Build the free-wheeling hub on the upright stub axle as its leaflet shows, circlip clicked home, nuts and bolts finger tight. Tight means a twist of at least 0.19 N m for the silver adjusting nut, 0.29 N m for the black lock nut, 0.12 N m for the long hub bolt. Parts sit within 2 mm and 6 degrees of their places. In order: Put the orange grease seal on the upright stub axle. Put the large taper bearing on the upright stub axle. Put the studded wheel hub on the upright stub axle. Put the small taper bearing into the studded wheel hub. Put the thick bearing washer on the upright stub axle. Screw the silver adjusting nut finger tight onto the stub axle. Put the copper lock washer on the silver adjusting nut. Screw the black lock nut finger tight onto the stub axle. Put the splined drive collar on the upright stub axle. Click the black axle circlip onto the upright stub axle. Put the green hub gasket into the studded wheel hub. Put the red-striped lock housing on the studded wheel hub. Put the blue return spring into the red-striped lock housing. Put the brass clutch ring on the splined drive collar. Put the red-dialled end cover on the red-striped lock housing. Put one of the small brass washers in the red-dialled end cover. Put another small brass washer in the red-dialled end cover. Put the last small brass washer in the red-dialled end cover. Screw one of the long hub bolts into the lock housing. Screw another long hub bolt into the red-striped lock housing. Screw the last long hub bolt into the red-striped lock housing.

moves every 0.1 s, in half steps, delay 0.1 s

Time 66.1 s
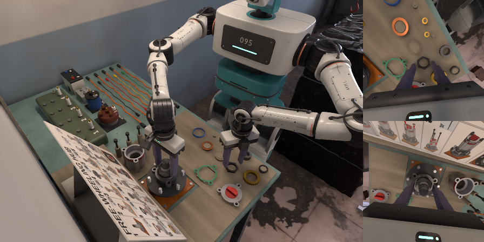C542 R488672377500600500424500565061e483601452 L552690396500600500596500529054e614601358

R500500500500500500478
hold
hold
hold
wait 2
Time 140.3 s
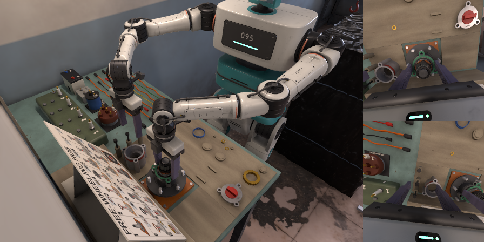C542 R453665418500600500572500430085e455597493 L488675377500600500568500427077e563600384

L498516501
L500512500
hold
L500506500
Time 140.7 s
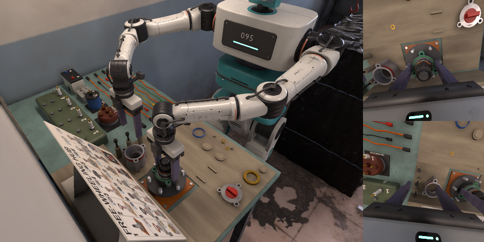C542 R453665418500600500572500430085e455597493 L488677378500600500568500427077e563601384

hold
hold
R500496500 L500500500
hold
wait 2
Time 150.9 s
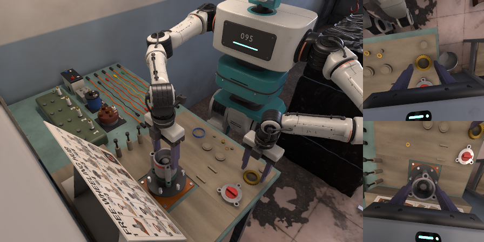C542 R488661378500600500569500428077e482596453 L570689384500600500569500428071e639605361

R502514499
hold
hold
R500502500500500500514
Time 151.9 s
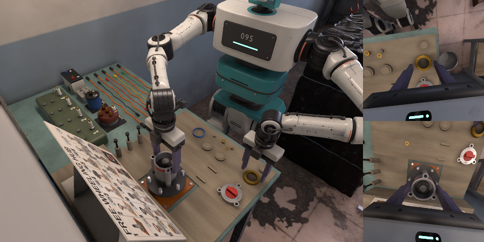C542 R489664378500600500569500428086e483597452 L570689384500600500569500428071e639605361

R501482502
R501464502e496476501
R506448513e486468509
R513444527
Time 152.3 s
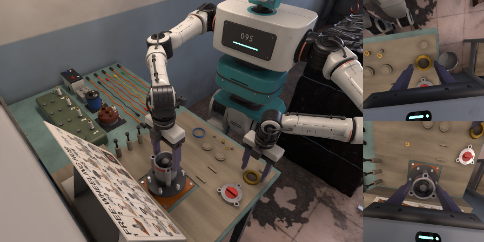C542 R489659378500600500569500428086e481593454 L570689384500600500569500428071e639605361

R528464556
R540488579500500500480
R544506591
R545516590e455512555
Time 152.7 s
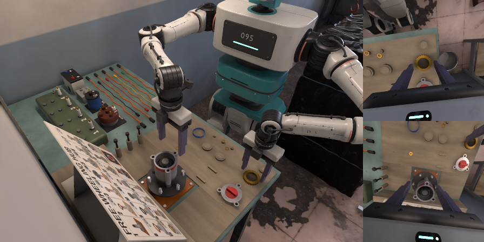C542 R495652392499600499569500428086e470593464 L570689384500600500569500428071e639605361

R545522590
R545528588
R545534588
R544538586
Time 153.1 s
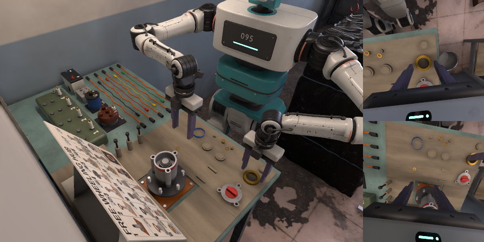C542 R505657411499600499569500428066e463597475 L570689384500600500569500428071e639605361

R543542583
R542548581
R542554579e493528528
R538560574502502499500e494528525
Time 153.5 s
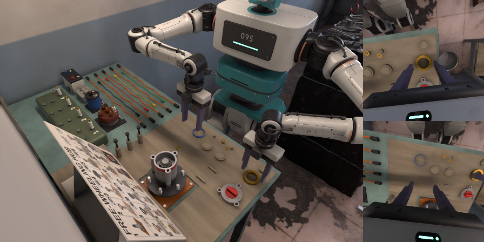C542 R514667429499600499569500428066e460603482 L570689384500600500569500428071e639605361

R534566562
R528568552
R519562538
R510554524
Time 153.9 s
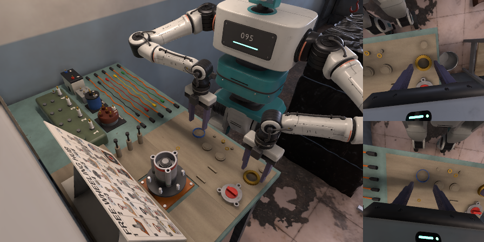C542 R521681442499600500569500427066e460611486 L570689384500600500569500428071e639605361

R506540511
R501524504
R500510500
hold
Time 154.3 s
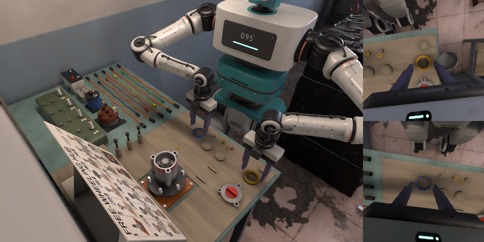C542 R522689444499600500569500427066e461615487 L570689384500600500569500428071e639605361

hold
R500500500
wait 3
R500516500
R500530500
R500530500
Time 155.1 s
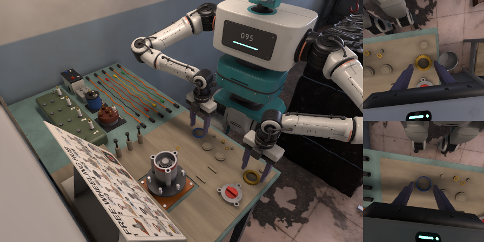C542 R522692444500600500569500427066e461616488 L570689384500600500569500428071e639605361

R500520500
R500510500
R500504500
hold
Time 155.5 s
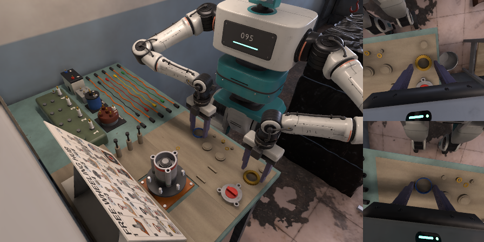C542 R522695444500600500569500427066e462618488 L570689384500600500569500428071e639605361

hold
R500498500500500500481
hold
hold
hold
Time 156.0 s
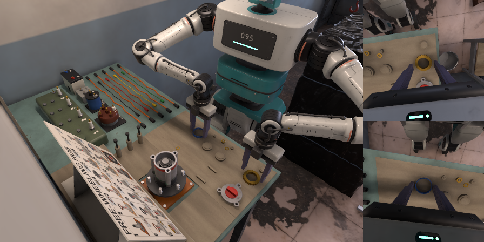C542 R522695444500600500569500427058e462618488 L570689384500600500569500428071e639605361

hold
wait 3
R500490500
R499478498
R498462494
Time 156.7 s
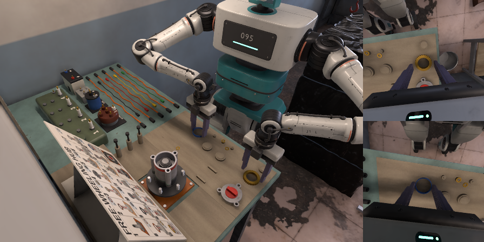C542 R522693444500600500569500427058e461617488 L570689384500600500569500428071e639605361

R495448491
R487432475e491458486
R477422457e493448479
R472424442
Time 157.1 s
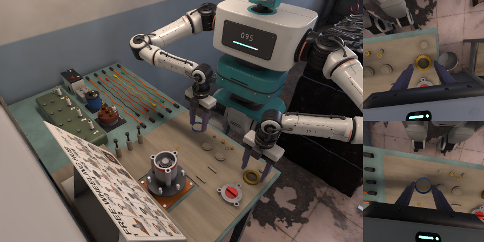C542 R519678439500600500569500427058e460608485 L570689384500600500569500428071e639605361

R467432433
R463438428
R460444425500500500500
R460450421
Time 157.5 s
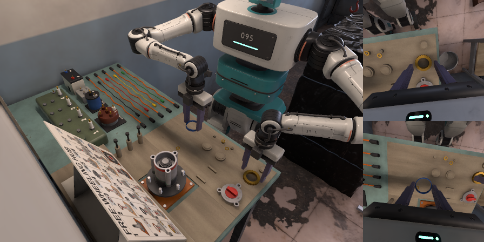C542 R511664423500600500569500427058e461600479 L570689384500600500569500428071e639605361

R459454417
R456458416
R454462414e521470463
R456466414e529470456
